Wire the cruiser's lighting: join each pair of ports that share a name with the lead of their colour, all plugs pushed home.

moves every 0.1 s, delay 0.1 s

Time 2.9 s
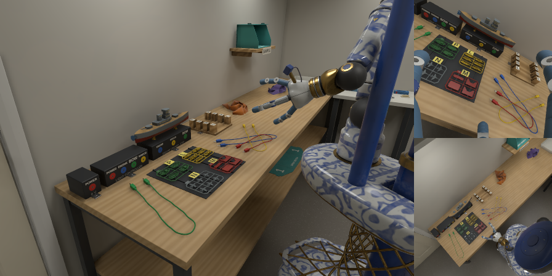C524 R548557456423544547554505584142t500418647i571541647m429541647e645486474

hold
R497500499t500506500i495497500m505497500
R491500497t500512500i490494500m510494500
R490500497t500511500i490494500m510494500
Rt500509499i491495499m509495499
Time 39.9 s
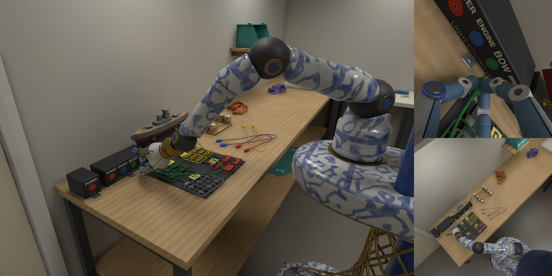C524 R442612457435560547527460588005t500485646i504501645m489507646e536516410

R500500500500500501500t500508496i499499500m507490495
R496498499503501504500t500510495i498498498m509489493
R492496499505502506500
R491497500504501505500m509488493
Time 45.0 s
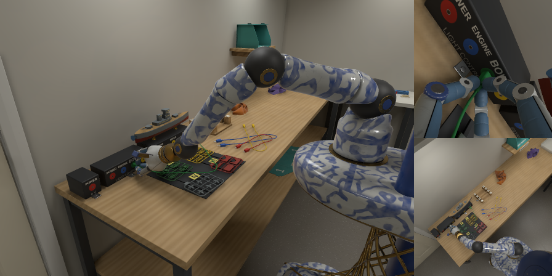C524 R437613459428550548526456586005t500486647i507504645m490502646e534522412

R501499501
R502499501t500505498i497499498m506498497
Rt500502499i499500499m502499499
R501499501t500500499i501500500m499500500
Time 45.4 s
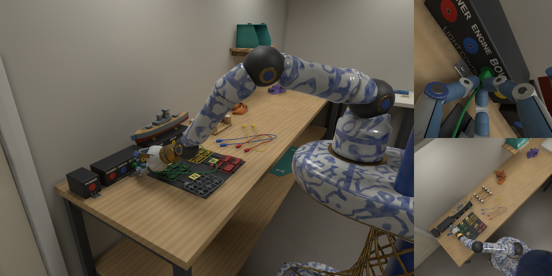C524 R438613459427549548527456586005t500486647i507503645m491503646e534521412

Rt500499499i502501500m498500500
Rt500499500m497501500
Rt500498500i503502500m497501500
Rt500495500i506504501m493504500
Rt500490499i510506501m491507500
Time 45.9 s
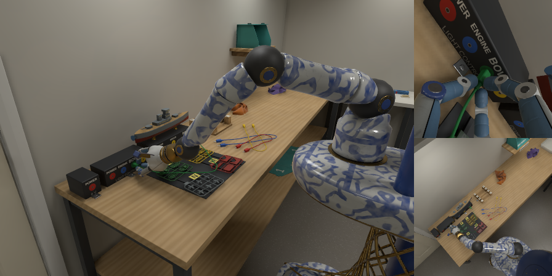C524 R438613459427549548528456586016t500481647i512506645m486505646e534521412

Rt500493499i509506501
Rt500498500i506504501m495505500
hold
hold
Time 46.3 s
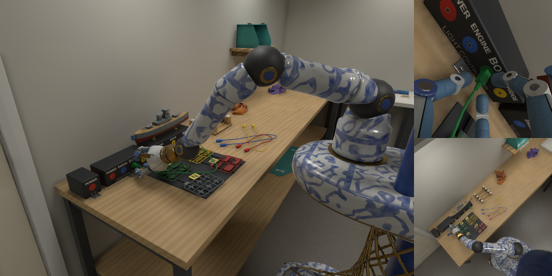C524 R438613459427549548528456586029t500476647i519511646m480511646e534521412

R503498499
R511490499
R520480502500498500500
R535474513500492500500
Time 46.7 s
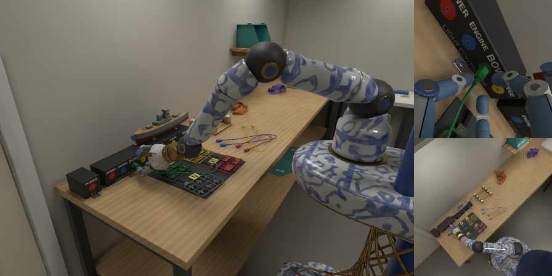C524 R443609459427549548527456586029t500477647i519511646m480511646e536515413

R547475523499485499500
R555478530499480499500
R557482533498478499500
R557486535498477498500e531470567
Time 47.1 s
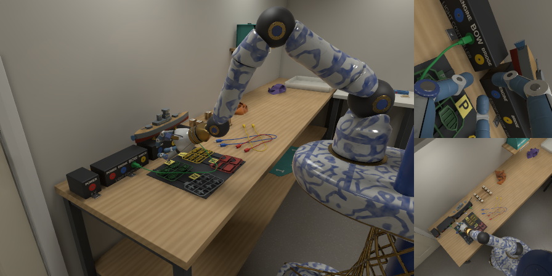C524 R464600469418549528504456590029t500477647i519511646m480511646e545496436

R556489538498477498500e533478562
R556492539499477498500
R556494541499478499500
R556495542499477499500e531499550
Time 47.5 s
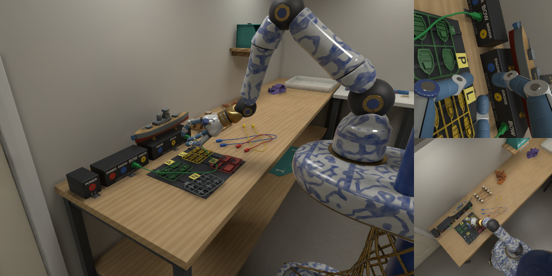C524 R487596484414552502475456587029t500477647i519511646m480511646e559489459

R556498543499477498500e526505544
R556500544500477498500e522512541
R556502544500477498500e518518539
R556504544500476498500
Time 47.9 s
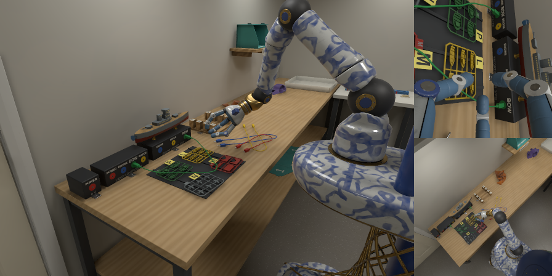C524 R510596500419554475448457574029t500477647i519511646m480511646e569493476

R555507543500476498500
R554511543501476498500
R552514542501476499500
R545519536501478499500
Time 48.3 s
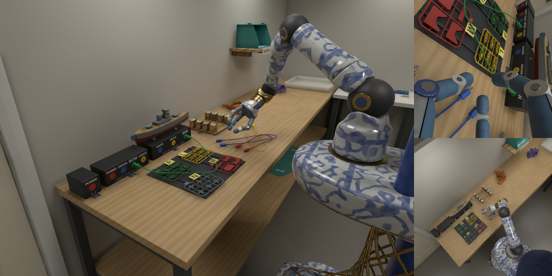C524 R532600517434556450425458552029t500477647i519511646m480511646e574507492

R535523527501481499500
R520523515500489499500
R509520506500496500500
R502512501
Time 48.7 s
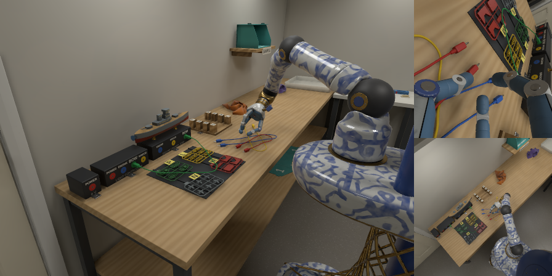C524 R543609524445557439417459537029t500477647i519511646m480511646e577521500

R500505500
hold
hold
R494502491500501500500
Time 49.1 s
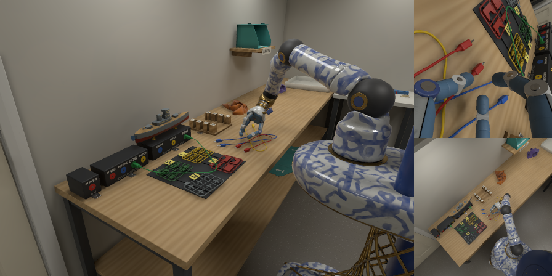C524 R543611524444557440417459538029t500477647i519511646m480511646e577522500

R488505483500503500500
R485511479
R487515482501502499500
R491517488
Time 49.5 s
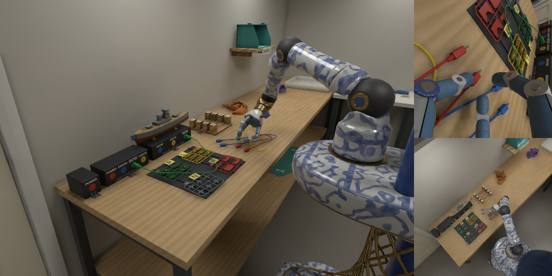C524 R537615517443558442418459540029t500477647i519511646m480511646e573520497

R495514493500501500500t500503500i498499500m502499500
R498509497t500505500i496498500m504498500
R500504499t500505500
R500501500t500505500i496498500m504498500
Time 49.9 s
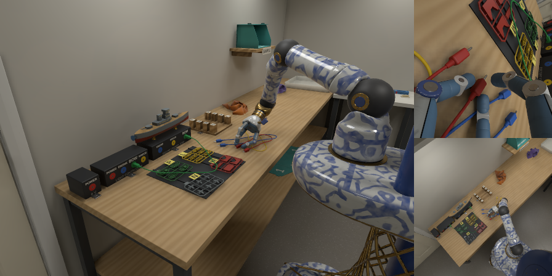C524 R536619515442557442418459541022t500481647i517509646m483510646e572522498

R500501500t500505500i496498500m503497500
R500501500t500505500i496498500m503497500
R500501500t500505500i496498500m503497500
Rt500501500i496498500m499500500
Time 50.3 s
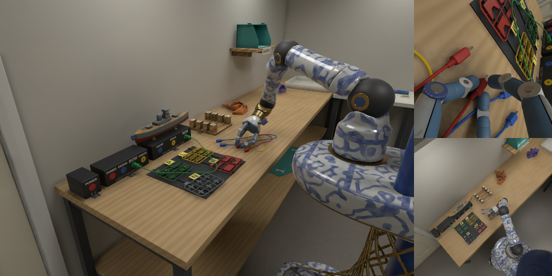C524 R536619515442558442418459541014t500486647i513507647m486509647e572523498

Ri496498500
Ri496497500m499499500
Ri496497500
Ri496497500
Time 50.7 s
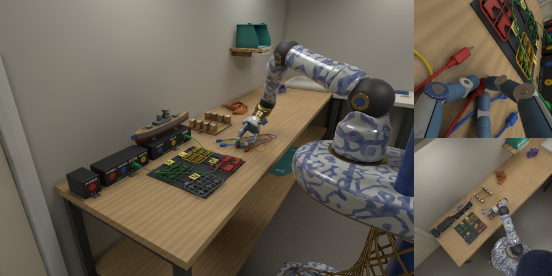C524 R536619515442558442418459541010t500486647i508504647m486509647e572523498

Ri495497500
Ri495497500
Ri495497500
Rt500504499i496498498m503497499
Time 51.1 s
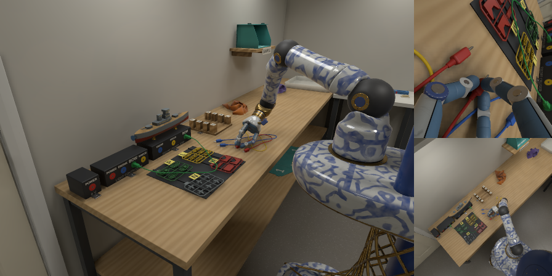C524 R536619515442558442418459541008t500486647i504502648m486509647e572523498

Rt500508497i492496495m507495497
Ri492496494m508494496
Rt500508497i491495494m509494496
Rt500509496i490494493m510493495
Ri489494492m511492494
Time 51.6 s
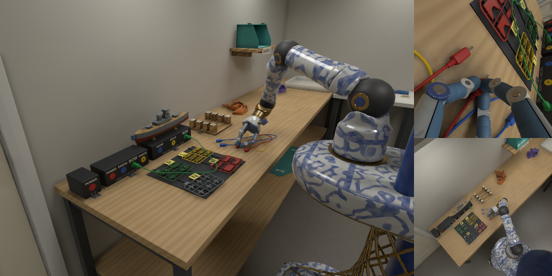C524 R536619515442557442418459541005t500488647i503502647m487509647e573523498

Rt500510495i488493492
hold
hold
R500500500t500508496i492495494m509493495
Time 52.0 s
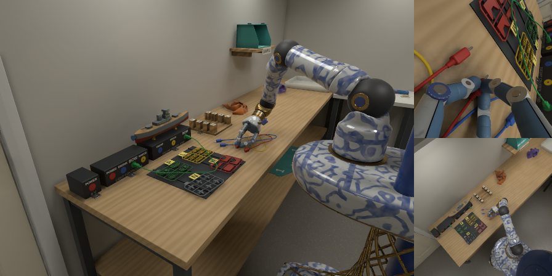C524 R536619515442557442418459541004t500488647i503502646m487509647e573523498

R500499500t500500498i502501498m503497497
Rt500492499i513507500m495501499
R500499500t500489500i517510501m493503500
Rt500490501i516509502m492503501
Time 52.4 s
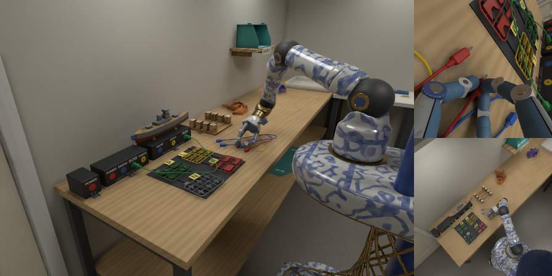C524 R536619515442557442418459541017t500482646i511506645m485510646e572523498

Ri509505501
Rt500498500m496501501
Rm496501501
Rt500503500i498499500m500499500
R500501499t500504500i496498500m503498500
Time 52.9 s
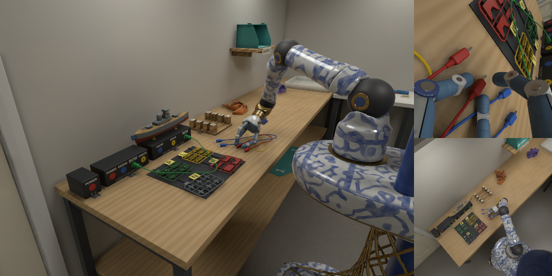C524 R536619515442558442418459541029t500478646i520511646m481512646e572522498

R499502499t500504500
R499502499t500505500i496498500m503497500
R499502499t500504500i496498500m503497500
R500502499t500504500i496498500m503497500
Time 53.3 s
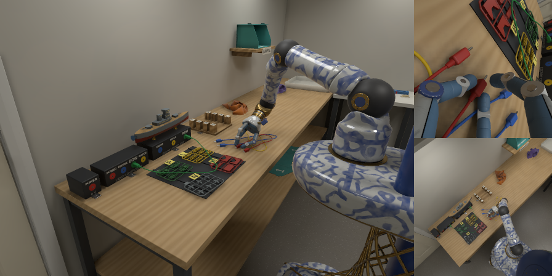C524 R536620515442558442418459541017t500484646i515509647m486510646e572523498

R500502500t500504500i496497500m503497500
R500502500t500504500i496497500m503497500
Rt500499500i496497500m498499500
Ri495498500
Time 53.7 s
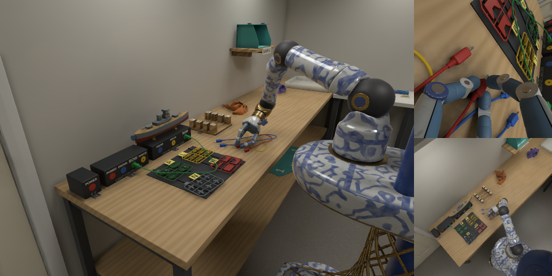C524 R536620515442558442418459541011t500487646i511506647m487510647e572523498

Ri495498500
Ri495498500
Rt500498501i495497500
Rt500499501i498499499m499498500
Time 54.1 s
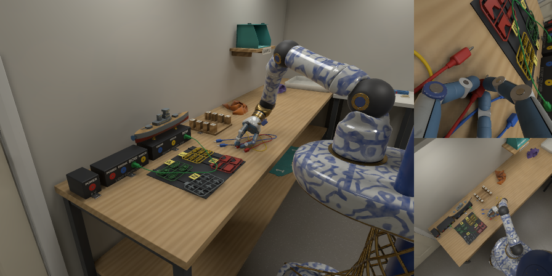C524 R536620515442557442418459541009t500486646i506504648m487510646e572523498

Rt500503499i494496496m504495498
Rt500507497i490494493m508493496
Rt500508496i488493492m510492494
R500499500m509492495
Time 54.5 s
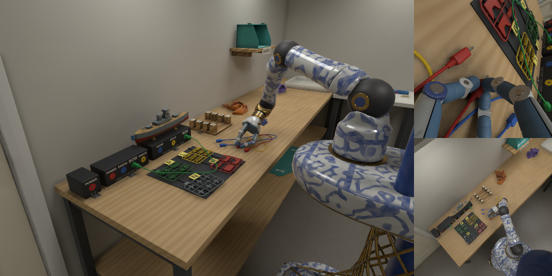C524 R536620515442557442418459541006t500487646i506503647m489509646e572523498

R500489500t500507497i489494493
R501475501
R502459503500501500500t500506498i493496496m507494496
R504447505500502501500t500505498i495497497m506495497
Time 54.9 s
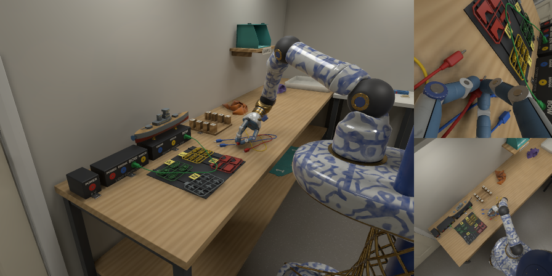C524 R536610515442558443419459541004t500487646i503502645m488508646e573516495

R507441508499504501500
R510440511498507502500t500506497i493496496m508494496
R512441514497508503500t500507496i492496495m509494495
R514441516497509503500t500508496m509493494
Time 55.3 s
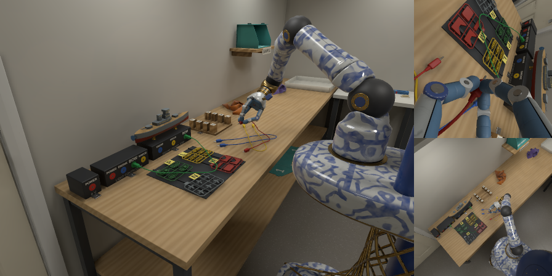C524 R540586519435555447424458549004t500487646i503501645m488508646e579500490

R515442518497510503500
R516443519497511504500
R517444521497512504500
R519444521497513504500
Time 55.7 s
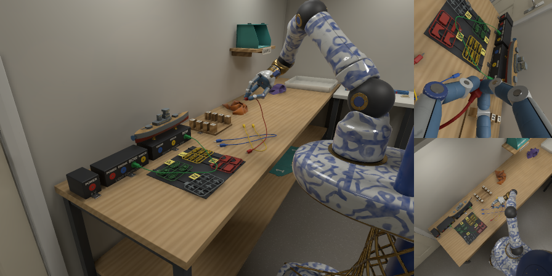C524 R547559528424550458436457564004t500487646i502501645m488508646e587490485

R519444521498513505500
R518444521498512505500
R518444522498512505500
R518444520498512504500
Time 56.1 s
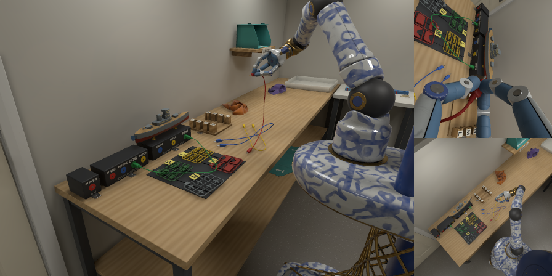C524 R555535537415544471451455575004t500487646i502501645m488508646e595482480

R516443518499512504500
R515442517499511504500
R513442515499509504500
R510443513499508504500
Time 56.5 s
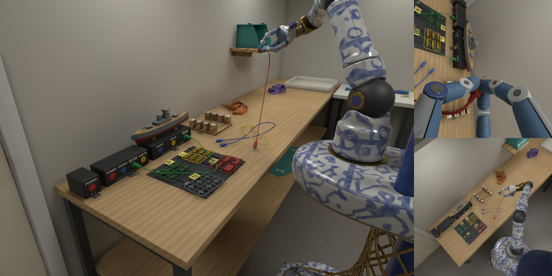C524 R560514543410540482463454581004t500487646i502501645m488508646e601478476

R506448509500506503500
R504456505
R502468503
R500478502
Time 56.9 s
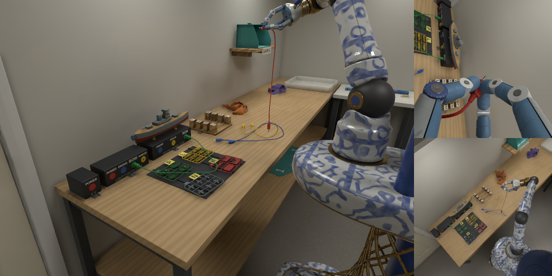C524 R563495546409538487468454583004t500487646i502501645m488508646e604477475

R500489501
hold
hold
hold
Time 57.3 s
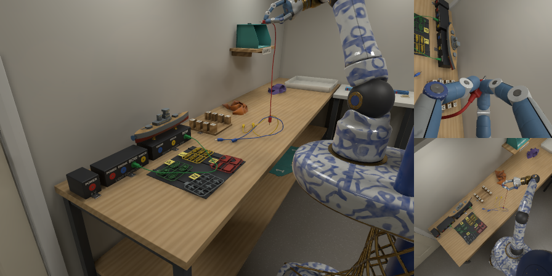C524 R563493546408538487469453583004t500487646i502501645m488508646e604477475

hold
hold
hold
hold
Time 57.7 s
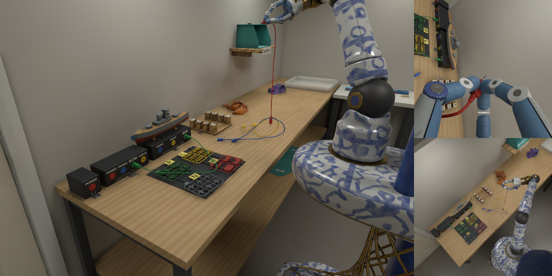C524 R563493546408538487469453583004t500487646i502501645m488508646e604477475

hold
hold
hold
hold
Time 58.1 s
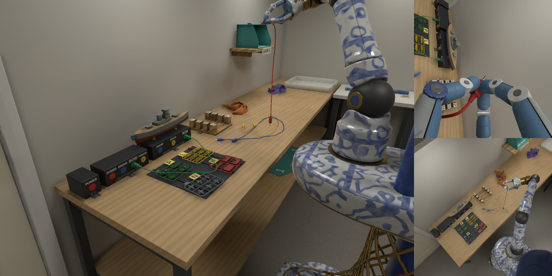C524 R563493546408538487469453583004t500487646i502501645m488508646e604477475

hold
Rt500507497i492495495m510494495
hold
hold
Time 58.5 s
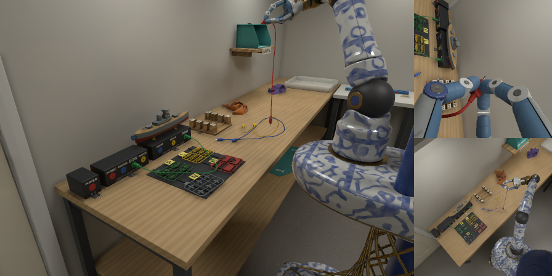C524 R563493546408538487469453583004t500487646i502501645m488508646e604477475

hold
R511499506500504500500
R523498512500509500500
R533498516500517500500
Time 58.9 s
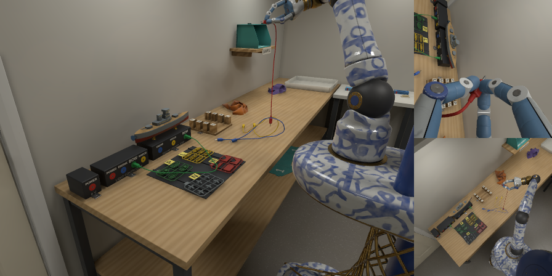C524 R567492549408538492474453584004t500486646i502501645m489508646e606476475

R536499517500524499500
R536498516500529499500t500507497i494497496m507494496
R535498515500530499500t500508496i493496495m508494495
R535498516500529498500
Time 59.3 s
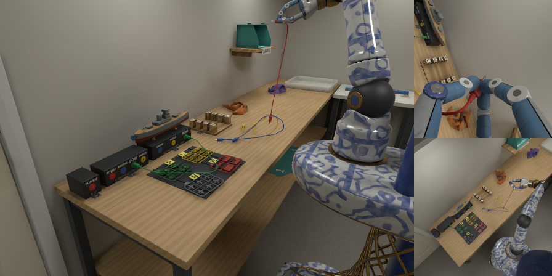C524 R582492556411538526507454588004t500486646i502501645m488508646e608470464

R534498517500526498500
R529499515500517499500m509493495
R521499511500508499500
R511500507500503499500t500506497i494497496m507494496
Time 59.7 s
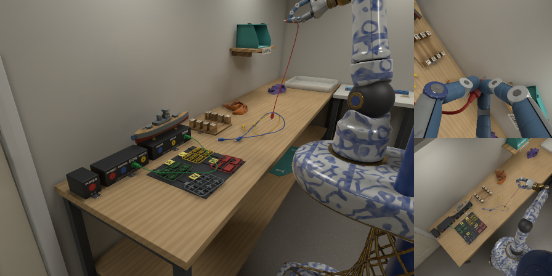C524 R594491563421539548528454584004t500487646i502501645m488508646e610468459

Rt500505498i496498498m505495497
R500499499
hold
Ri496498497
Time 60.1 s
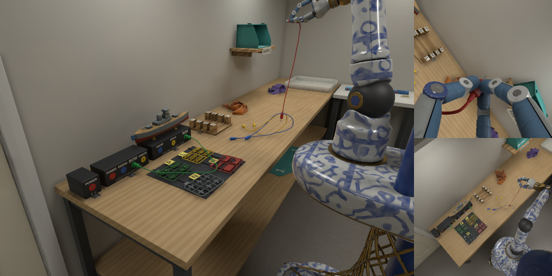C524 R595491563422539549529453584004t500486646i502501645m488508646e610468459

hold
hold
hold
hold
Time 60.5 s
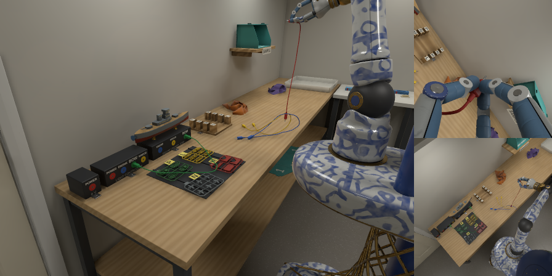C524 R595491563422539549529453584004t500486646i502501644m488508646e610468459

hold
hold
hold
R500502500
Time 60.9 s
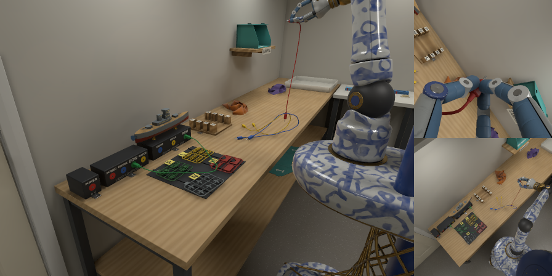C524 R595491563422539549529453584004t500486646i502501644m488508646e610468459

R500511501
R501521501
R502529502499501499500
R504532503499503498500
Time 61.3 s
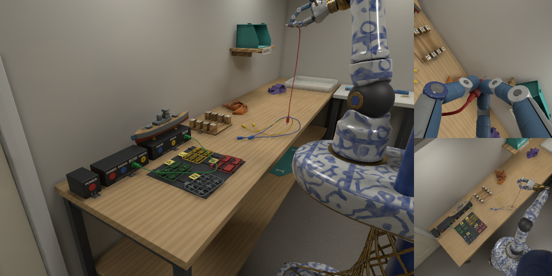C524 R596501564423540549529454584004t500486646i502501644m488508646e610468460

R506533505498504498500i497498498
R508532508498504497500t500507497i496497498m506494496
R511530511498505497500t500506497i497498498m505495497
R512528513498506496500
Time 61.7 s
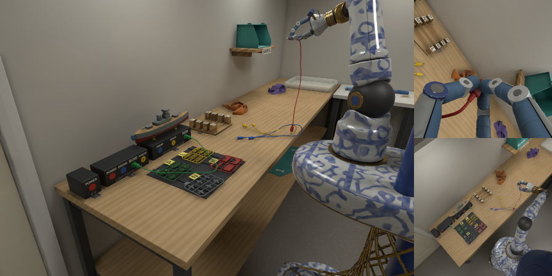C524 R599512567426543552533455583004t500486646i502501645m488508646e609470464

R514527515497506496500
R514525517497506496500m506494496
R515524520497506497500
R515521519498505498500
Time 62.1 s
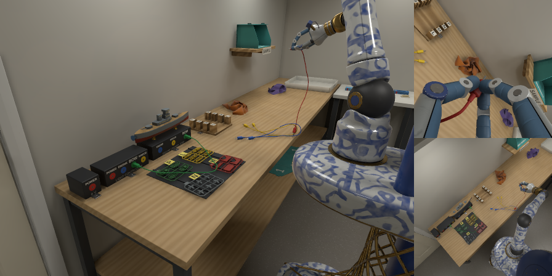C524 R606524575434549557538457582004t500486646i502501644m488508646e608473471

R513517516499503499500
R509513512
R505507507
hold
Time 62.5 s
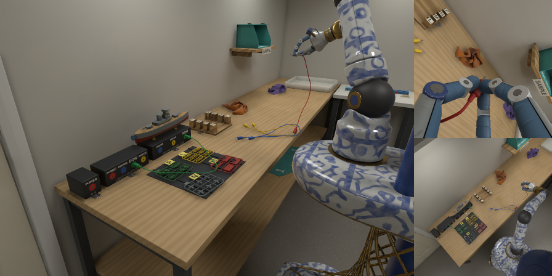C524 R609529580435550557539457581004t500486646i502501644m488508646e609477477

hold
hold
hold
hold
R512499498500503500500
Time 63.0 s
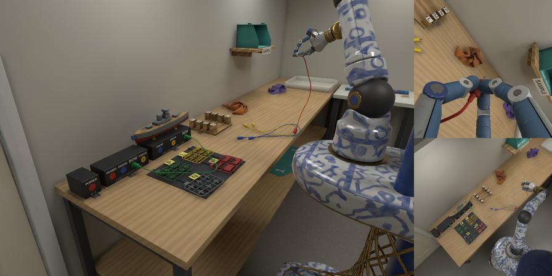C524 R609529580435550558539457581004t500486646i502501644m488508646e609477477

R525498496500505500500
R535497496501508500500
R537496498501510500500
R538496500501511500500i498498499m505494497
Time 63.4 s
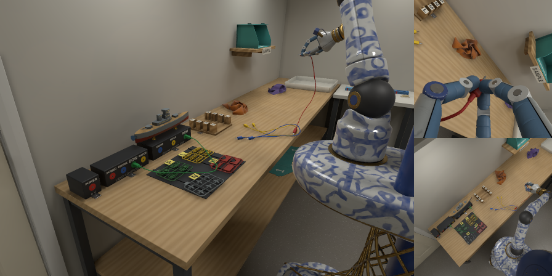C524 R622528579441549564547456576004t500486646i502501644m488508646e612476475

R537496502500510501500
R531496503500507501500
R524497503500504500500
R513498501
